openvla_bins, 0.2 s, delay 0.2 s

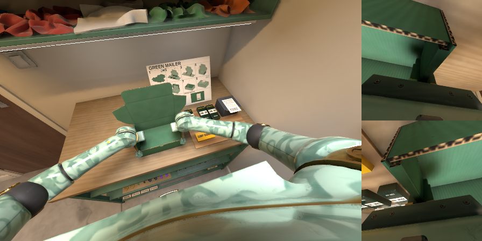R -9 44 734, -13 18 98, -96 24 -17, 9. L -247 107 688, -13 18 97, -96 24 -17, 9. Base. Camera 1515, 0 -59 -80

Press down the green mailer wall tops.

128 130 130 128 128 128 81 128 129 131 128 128 128 81 128 128 128
